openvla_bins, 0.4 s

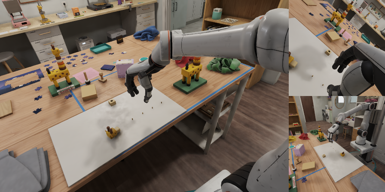R -18 -3 732, 5 76 65, -71 -43 55, 50, tips 21 31 177, 34 102 178, 9 102 178, -14 57 93, -31 55 84. Base. Camera 586, -7 -78 -63

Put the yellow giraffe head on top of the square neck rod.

73 176 106 128 126 126 94 128 128 128 128 128 128 128 128 128 128 128 128 128 128 128 128 128 128
